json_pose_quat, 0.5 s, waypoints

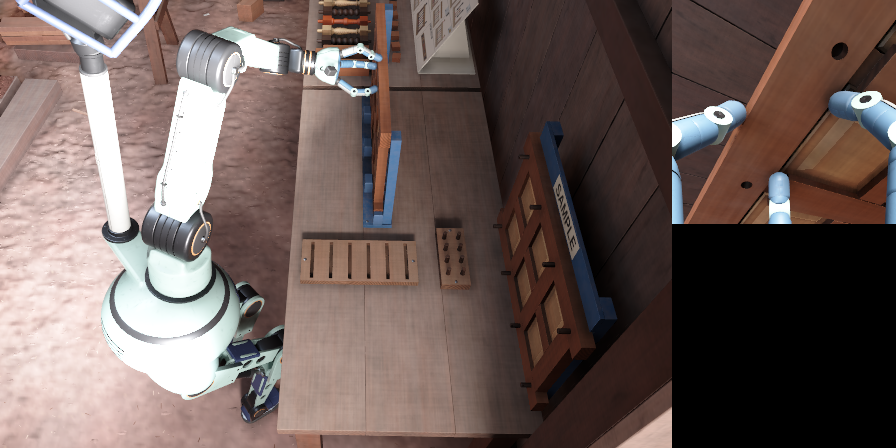R 582 54 310, 75 -64 -14, -11 9 -99, 73, tips 0 -40 147, 42 20 147, -43 20 147. Base. Camera -251 -807 1289, 37 45 -81, 77 -64 0
{"arm": {"position": [0.582, 0.054, 0.310], "rotation": [0.275, -0.317, 0.685, -0.596], "gripper": 0.073, "thumb": [0.000, -0.040, 0.147], "index": [0.042, 0.020, 0.147], "middle": [-0.043, 0.020, 0.147]}, "base": [0.000, 0.000, 0.000]}

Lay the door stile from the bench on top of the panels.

{"arm": {"position": [0.584, 0.050, 0.293], "rotation": [0.275, -0.316, 0.684, -0.598], "gripper": 0.016, "thumb": [0.000, -0.015, 0.138], "index": [0.008, 0.004, 0.135], "middle": [-0.009, 0.005, 0.136]}}
